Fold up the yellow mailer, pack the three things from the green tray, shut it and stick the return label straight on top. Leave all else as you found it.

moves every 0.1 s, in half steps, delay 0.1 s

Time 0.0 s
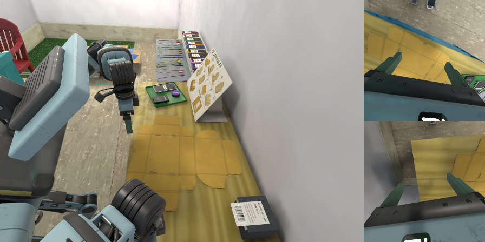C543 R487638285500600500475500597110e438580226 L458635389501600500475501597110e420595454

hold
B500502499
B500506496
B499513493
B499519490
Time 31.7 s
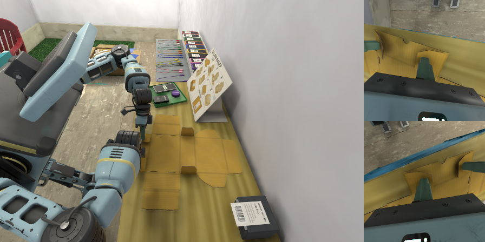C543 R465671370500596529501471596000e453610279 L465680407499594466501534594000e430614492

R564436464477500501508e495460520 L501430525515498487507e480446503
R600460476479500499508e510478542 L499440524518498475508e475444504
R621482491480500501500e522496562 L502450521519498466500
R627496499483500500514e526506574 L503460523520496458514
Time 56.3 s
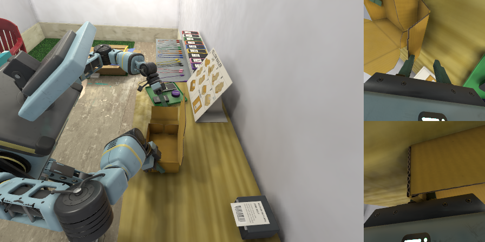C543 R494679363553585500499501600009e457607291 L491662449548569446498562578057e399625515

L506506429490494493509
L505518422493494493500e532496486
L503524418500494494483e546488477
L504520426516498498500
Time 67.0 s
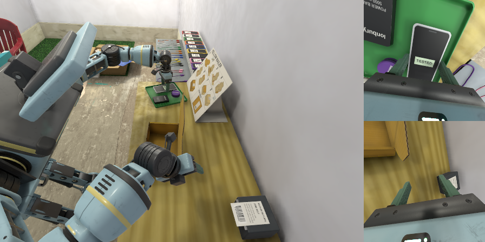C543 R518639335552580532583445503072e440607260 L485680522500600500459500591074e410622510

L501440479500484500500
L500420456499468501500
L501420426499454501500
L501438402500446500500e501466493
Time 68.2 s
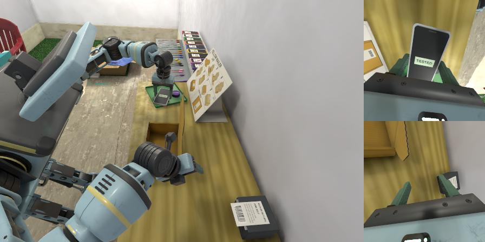C543 R518639335552580532583445503072e440607260 L486657457500600500400500507074e420607498

L505496375500474500500
L506498374e552482436
L505500373e552480428
L506500374e550482421
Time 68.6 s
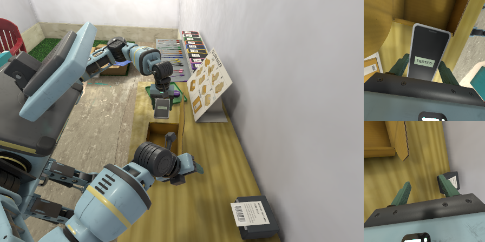C543 R518639335552580532583445503072e440607260 L487657429500600501400500499074e432603485

L508500375
L508502375
L506502374
L505504381
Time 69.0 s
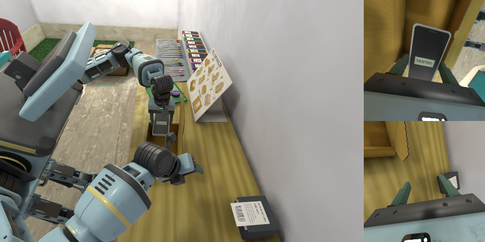C543 R518639335552580532583445503072e440607260 L489657405500600500400500499074e442602465

L503514421
L502522463e510506471
L503516491e503502491
L500504500
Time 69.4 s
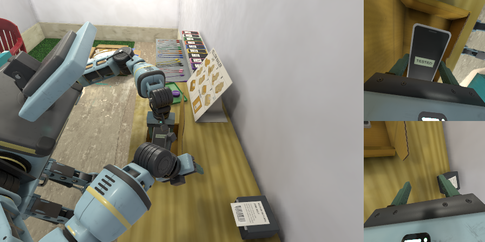C543 R518639335552580532583445503072e440607260 L490661394500600500400500499074e445603456

hold
hold
L500524500
L500550500
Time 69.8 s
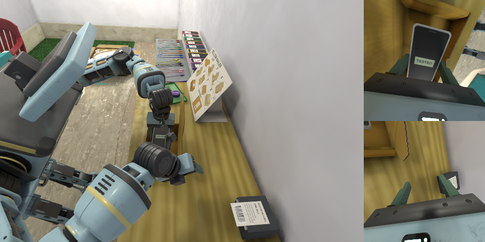C543 R518639335552580532583445503072e440607260 L489663394500600500400500500074e445604456

L500566500
L500566500
L499560501
L499550501
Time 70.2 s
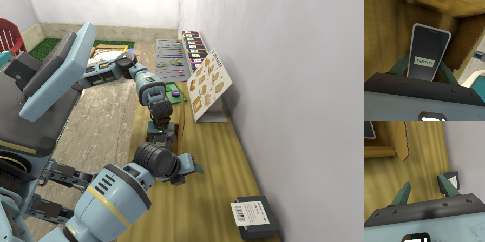C543 R518639335552580532583445503072e440607260 L489677394500600500400500500074e447611457

L500536500
L500524500
L500510500
L500502500499500501509
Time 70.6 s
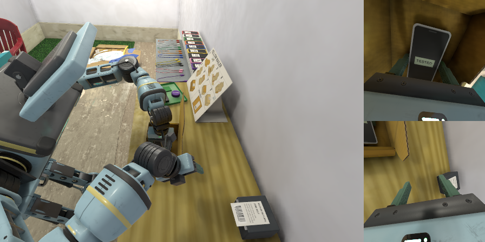C543 R518639335552580532583445503072e440607260 L489683394500600500400500500074e448614457

hold
L500500500500498500512
hold
L500498500500500500500
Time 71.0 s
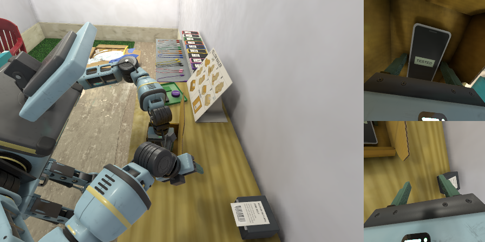C543 R518639335552580532583445503072e440607260 L489683394500600500400500499086e448614457

L499488499
L500470500e494478500
L500434500e490460499
L500402503
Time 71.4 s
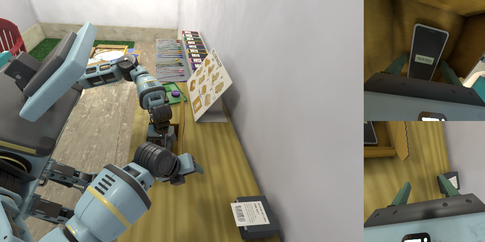C543 R518639335552580532583445503072e440607260 L489672394500600500400500499086e447609457

L498396523
L497414550
L497448588
L495480616
